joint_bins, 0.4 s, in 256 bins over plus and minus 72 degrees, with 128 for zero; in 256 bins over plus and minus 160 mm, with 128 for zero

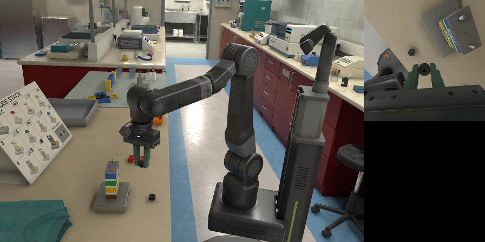R joints -50 18 80 0 81 -30, 389 293 130, 0 0 -100, 98 -18 0, 23. Torso joints 252. Base. Camera 65 1204 664, 20 -91 -37, -97 -23 4

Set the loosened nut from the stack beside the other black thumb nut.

125 131 130 128 123 206 42 128 128 128 128
